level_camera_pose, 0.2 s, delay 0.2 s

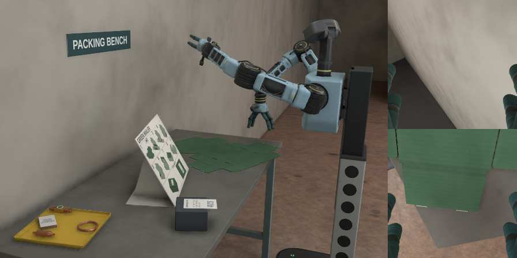R 378 599 2321, 6 100 -4, -77 7 64, 112, tips 19 -66 131, 19 66 131, -19 66 131, -19 -66 131. L 47 147 2243, -15 -10 98, -94 -29 -17, 112, tips 19 66 131, 19 -66 131, -19 -66 131, -19 66 131. Base. Camera 1493, 0 26 97, 100 -2 0
R595650830506600496423507564112t500500500i500500500m500500500r500500500 L512537811485490598406471483112t500500500i500500500m500500500r500500500 B500500500

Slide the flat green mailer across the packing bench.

R593660829505600496430507571112 L481551797441491581420525445112
